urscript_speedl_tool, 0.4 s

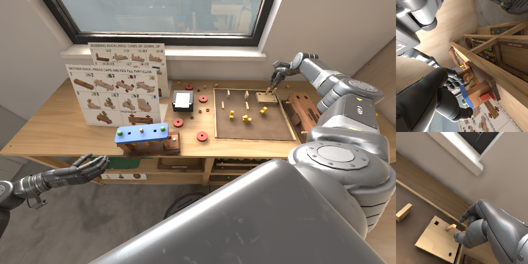R 453 502 675, 0 100 0, 4 0 100, 14, tips 15 26 124, 15 67 126, 7 43 74, -10 40 65, -21 39 59. L -387 489 195, 26 31 92, -95 -10 30, 59, tips 15 -10 124, 22 -84 125, 4 -84 125, -12 -85 122, -27 -86 109. Base. Head -27 55. Camera 603, 1 83 55, 100 -1 0

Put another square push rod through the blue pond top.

speedl(in_tool([0.005, 0.001, -0.001, 0.00, 0.00, 0.00]), a=5) # right
rq_move(219) # right
set_thumb([0.000, 0.000, 0.000]) # right
set_index([0.000, 0.000, 0.000]) # right
set_middle([0.000, 0.000, 0.000]) # right
set_ring([0.000, 0.000, 0.000]) # right
set_little([0.000, 0.000, 0.000]) # right
speedl(in_tool([0.000, 0.000, 0.000, 0.00, 0.00, 0.00]), a=5) # left
rq_move(97) # left
set_thumb([0.000, 0.000, 0.000]) # left
set_index([0.000, 0.000, 0.000]) # left
set_middle([0.000, 0.000, 0.000]) # left
set_ring([0.000, 0.000, 0.000]) # left
set_little([0.000, 0.000, 0.000]) # left
set_base([0.000, 0.000, 0.000])
set_head([0.00, 0.00])
